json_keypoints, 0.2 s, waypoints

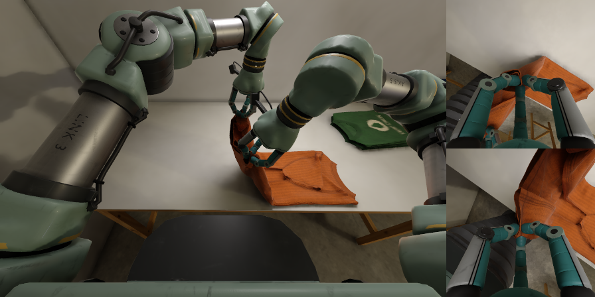R 360 -75 1075, 13 34 -93, 5 -94 -34, 4, tips 0 -10 144, 9 4 142, -8 5 143. L 551 -67 1075, 0 10 -99, 88 -46 -5, 2, tips 0 11 144, 8 -4 143, -6 -4 143. Base. Head 0 48. Camera 105 -1 1389, 67 0 -75, 0 -100 0
{"right": {"points": [344.5, -115.5, 1187.0, 359.6, -63.4, 1079.3, 360.7, -86.0, 1071.2], "thumb": [0.0, -10.1, 143.6], "index": [9.4, 3.7, 142.0], "middle": [-8.3, 5.3, 143.3]}, "left": {"points": [551.4, -79.5, 1194.0, 560.9, -72.1, 1074.1, 541.3, -61.9, 1075.2], "thumb": [0.0, 10.8, 144.0], "index": [7.6, -4.4, 142.8], "middle": [-6.3, -4.2, 142.6]}, "base": [0.0, 0.0, 0.000], "head": [0.001, 0.836]}

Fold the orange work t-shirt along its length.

{"right": {"points": [344.5, -110.8, 1187.5, 359.6, -58.3, 1079.9, 360.7, -82.3, 1071.4], "thumb": [0.0, 5.8, 134.2], "index": [-9.5, -5.5, 128.7], "middle": [13.5, -7.8, 127.0]}, "left": {"points": [551.3, -74.8, 1194.4, 563.8, -69.1, 1074.3, 538.5, -55.8, 1075.7], "thumb": [0.0, -6.0, 133.9], "index": [-13.2, 7.5, 127.7], "middle": [13.7, 7.4, 127.5]}, "base": [0.0, -18.1, 0.000], "head": [-0.001, 0.836]}
